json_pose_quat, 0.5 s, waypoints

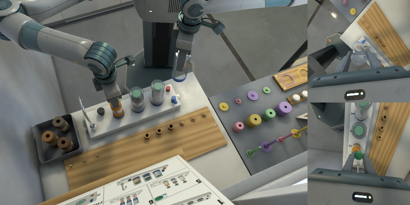R 557 -196 185, 1 0 -100, 93 38 1, 33. L 444 49 285, 1 0 -100, 97 -24 0, 58. Base. Camera 933 -56 964, -43 1 -90, -1 100 1
{"right": {"position": [0.557, -0.196, 0.185], "rotation": [0.004, 0.557, 0.830, 0.004], "gripper": 0.033}, "left": {"position": [0.444, 0.049, 0.285], "rotation": [0.001, 0.787, 0.617, 0.002], "gripper": 0.058}, "base": [0.000, 0.000, 0.000]}

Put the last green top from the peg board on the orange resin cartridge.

{"right": {"position": [0.545, -0.201, 0.181], "rotation": [0.000, 0.556, 0.831, 0.001], "gripper": 0.025}, "left": {"position": [0.444, 0.049, 0.286], "rotation": [0.001, 0.786, 0.618, 0.002], "gripper": 0.045}}
